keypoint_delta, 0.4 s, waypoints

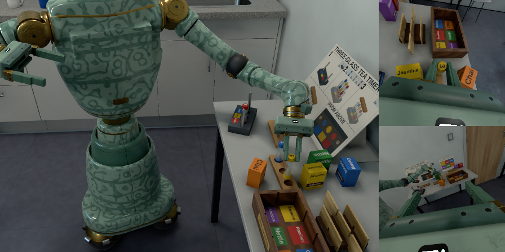R -347 402 797, 97 22 -9, -11 5 -99, 110. L 318 690 797, -12 64 -76, -99 0 16, 22. Base. Camera 808, 1 59 81, 100 -1 0

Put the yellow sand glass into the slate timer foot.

R500500501 L470494618477500513455501504 B500500500
